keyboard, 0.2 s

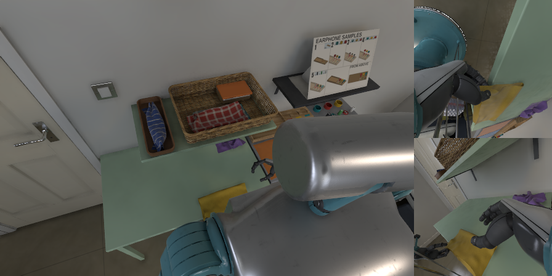R 314 936 446, -72 41 -55, -61 0 79, 44, tips 15 18 124, 21 76 126, 4 76 125. L 64 1089 260, 31 0 95, -5 -100 2, 5, tips 16 -39 122, 21 -57 124, 4 -60 124. Base. Camera 1095, 5 81 58, 100 -6 0

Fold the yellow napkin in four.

R> x1 L> f1 x5 thumb 0 1 0 middle 0 2 0
